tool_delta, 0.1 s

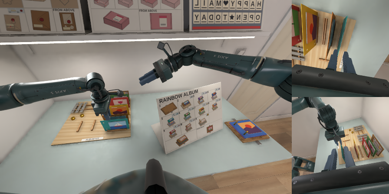R -15 216 381, -87 48 -11, -12 0 99, 20. L -197 399 332, -1 100 3, 11 3 -99, 16. Base. Head 4 39. Camera 555, 0 63 78, 100 0 0

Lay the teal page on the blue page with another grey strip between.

R500500500 L504499515502500500500 B500500500 E500499
